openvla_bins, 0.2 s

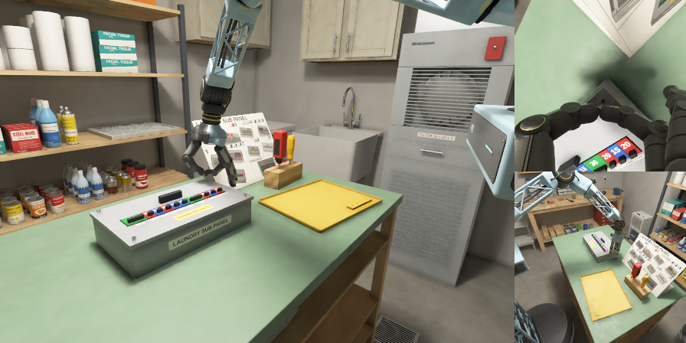R -178 9 983, -17 94 30, 98 17 4, 0, tips 0 -15 158, 30 101 174, 0 8 159, -30 100 173. Camera 424, 1 -95 -31

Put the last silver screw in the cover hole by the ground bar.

128 131 130 128 128 128 0 128 128 128 128 128 128 128 128 128 128 128 128
